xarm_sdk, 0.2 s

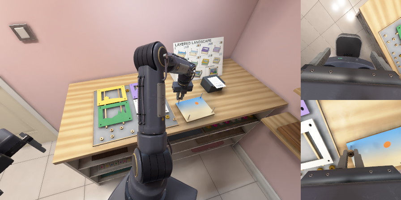R 84 -673 77, 0 0 -100, -85 -52 0, 16. L 377 -12 291, 0 0 -100, 0 -100 0, 110. Base. Head -64 48. Camera 6 -74 691, 29 -61 -74, -90 -43 0
right.set_servo_cartesian([84.4, -673.2, 77.5, -179.9, 0.0, -58.7])
right.set_gripper_position(124)
left.set_servo_cartesian([377.3, -12.2, 291.4, -179.9, 0.1, 0.0])
left.set_gripper_position(850)
base.move(0.0, 0.0, 0.0)
head.move(-64.5, 47.7)

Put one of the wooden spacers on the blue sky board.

right.set_servo_cartesian([83.9, -673.5, 61.5, -179.9, -0.2, -58.9])
right.set_gripper_position(0)
left.set_servo_cartesian([377.1, -12.3, 291.5, -180.0, 0.1, 0.0])
head.move(-64.3, 47.8)
